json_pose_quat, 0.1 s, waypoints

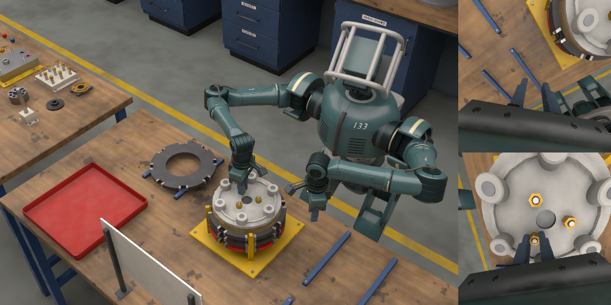R 441 -179 181, -1 0 -100, 97 25 -1, 18. L 420 91 232, 0 1 -100, -73 -69 0, 29. Base. Camera 1380 627 1490, -54 -50 -68, -65 76 -3
{"right": {"position": [0.441, -0.179, 0.181], "rotation": [0.003, -0.613, -0.790, 0.002], "gripper": 0.018}, "left": {"position": [0.420, 0.091, 0.232], "rotation": [0.003, -0.919, 0.395, 0.000], "gripper": 0.029}, "base": [0.000, 0.000, 0.000]}

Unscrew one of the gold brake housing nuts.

{"right": {"position": [0.441, -0.178, 0.181], "rotation": [0.003, -0.475, -0.880, 0.003], "gripper": 0.000}, "left": {"rotation": [0.003, -0.918, 0.397, 0.001]}}
